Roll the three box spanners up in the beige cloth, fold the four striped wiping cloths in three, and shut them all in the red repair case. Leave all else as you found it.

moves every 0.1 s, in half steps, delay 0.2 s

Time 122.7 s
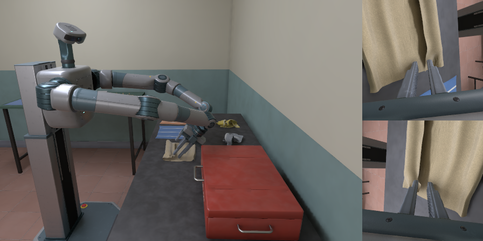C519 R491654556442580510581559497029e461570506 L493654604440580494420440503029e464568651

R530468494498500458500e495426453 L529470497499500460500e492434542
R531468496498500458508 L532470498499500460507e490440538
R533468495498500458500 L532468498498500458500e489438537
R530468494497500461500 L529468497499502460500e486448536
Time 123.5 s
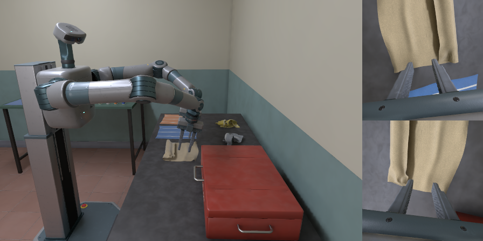C519 R502645555482598508598519496044e459548491 L503645603482598494402482504044e460548665

hold
hold
hold
hold
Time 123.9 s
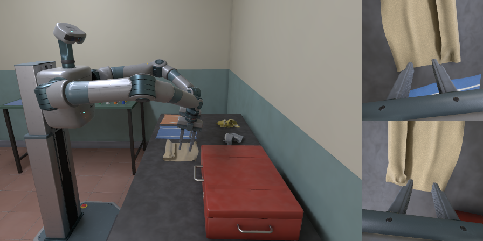C519 R502645555482598508598518496044e459548491 L504645603483598494402483504044e460548665

R497498499
hold
hold
R468498517509500492503 L468500485489498495504
R440500536520502484506 L438500472479498487507
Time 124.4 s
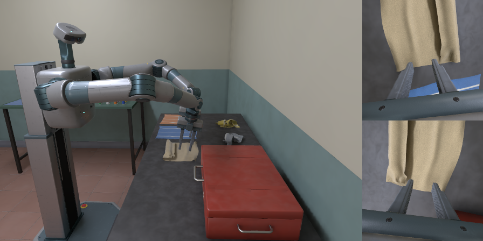C519 R502645555482598508598518496044e459548491 L504645603482598494402483504044e460548665

R414498551527502479500 L411498461470496484500
R407496556531502479504 L404494459468498481503
R408496557531502479500 L403496457466496482500e463498578
R415502553531502481500 L411500459467498484500
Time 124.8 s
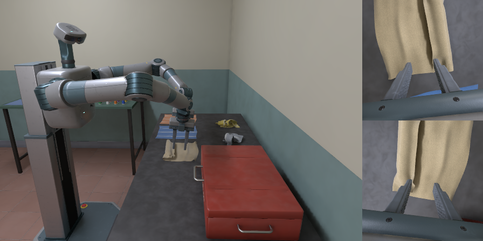C519 R488645563494597522600506497054e456544481 L490645597493597478400493504054e455547678

R437518538523502487500 L435520469476498490500
R463536520 L463538484
R487542506e506526505 L487542495
R497534499e506526505 L497532499
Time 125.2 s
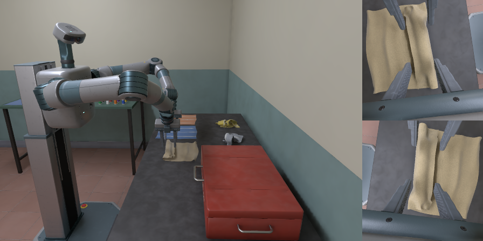C519 R479649569502594534600499496054e454544475 L480649592499594466400500504054e451548686

R499522498e506518508 L499522498
R494518499 L497518499
R497516499 L497516499
R497518499 L498518501
